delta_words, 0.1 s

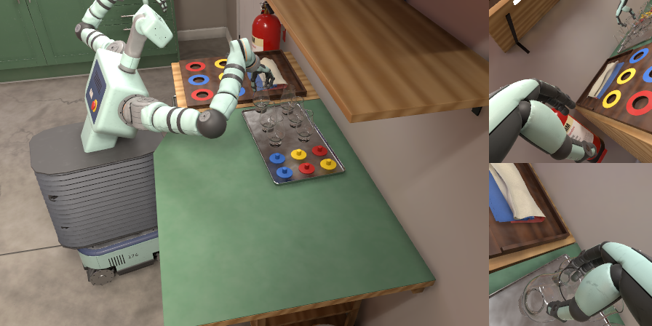R 59 809 1375, 0 100 0, 84 0 55, 41, tips 13 12 104, 18 65 105, 3 66 105. L -393 721 1888, 41 91 -9, -88 42 20, 52, tips 13 -7 105, 18 -71 106, 4 -72 106. Base. Camera 943, 0 65 76, 100 0 0

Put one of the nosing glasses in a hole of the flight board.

R left 16 up 16 away 21 tipaway 0 close 15t501515498i499492499m500494499 L right 0 tipaway 0 open 1t500500500i500500500m500500500 B500500500
